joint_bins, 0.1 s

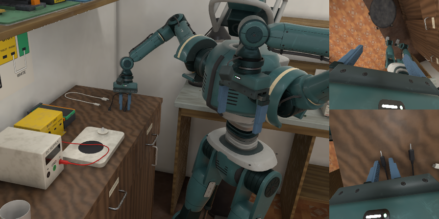R joints 61 119 -98 110 110 -50 -78, 198 -531 14, 14 21 -97, 83 -56 0, 26. L joints -4 128 34 117 -44 93 -138, 312 277 350, 0 0 -100, 0 -100 0, 110. Torso joints 478. Base. Camera 887 787 713, -52 -74 -43, -83 55 6

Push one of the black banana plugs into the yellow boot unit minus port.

128 128 128 128 128 128 128 0 128 128 128 128 128 128 128 255 128 128 128 128
